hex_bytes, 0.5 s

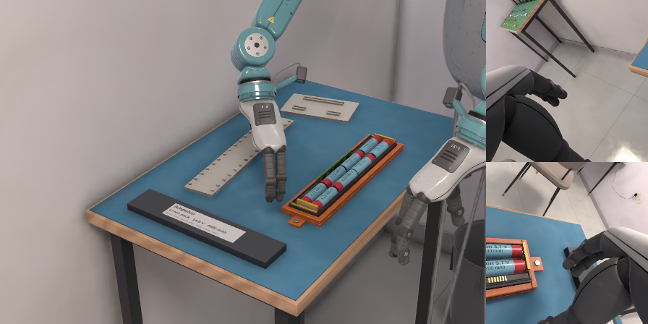R 28 677 1089, 0 100 -1, 11 -1 -99, 70, tips 15 4 125, 21 89 125, 4 89 125. L 229 601 822, 0 100 0, 80 0 60, 96, tips 15 12 123, 21 -106 124, 4 -106 125. Base. Camera 736, -2 51 86, 100 3 0

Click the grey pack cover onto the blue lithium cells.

4DA9158057FB807CB744C800800800800800800800800800800800800800800800000800800800800800800800800800800800800
